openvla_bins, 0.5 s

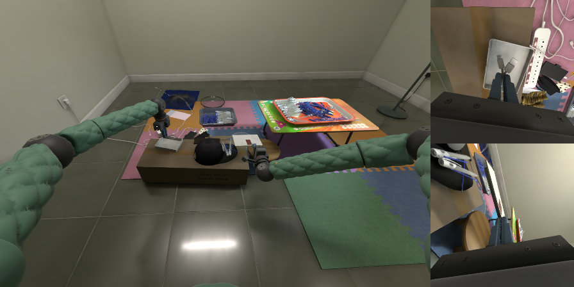R 219 16 933, -4 -55 84, 0 -84 -55, 1. L -315 -51 1048, 0 75 66, 25 -63 73, 7. Camera 903, 0 -75 -66

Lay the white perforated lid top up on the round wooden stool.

205 167 163 128 128 128 0 128 128 127 128 128 128 9
